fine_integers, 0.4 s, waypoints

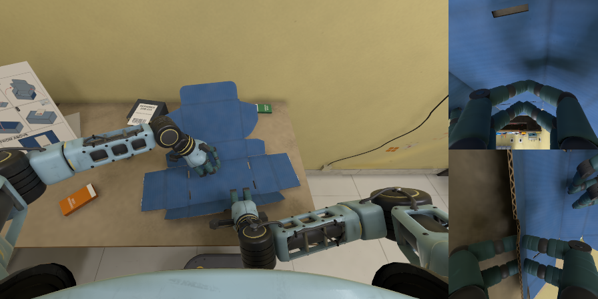R 309 -46 29, 64 8 -77, 76 9 64, 0, tips 19 -9 106, 19 4 106, -19 6 107, -19 -7 108. L 432 34 40, 0 -53 -85, 100 0 1, 0, tips 18 7 126, 19 -1 121, -19 -5 124, -19 5 124. Base. Head 0 56. Camera 124 0 600, 56 0 -83, 0 -100 0
30937,-4590,2933,17252,19331,7071,0,1856,-884,10576,1857,426,10637,-1857,558,10724,-1857,-707,10797,43249,3386,3973,19041,19012,-5410,0,1785,734,12573,1857,-128,12068,-1857,-490,12446,-1857,492,12436,0,0,0,-19,9761

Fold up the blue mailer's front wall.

29150,-3096,2973,18189,18214,6656,0,1856,-282,10170,1857,-579,9833,-1857,-644,9720,-1857,600,9692,43589,2510,3901,18793,18815,-5740,1210,1780,1761,13095,1857,-1663,12816,-1857,-1548,12897,-1857,1530,12892,2,3,1,-27,9760
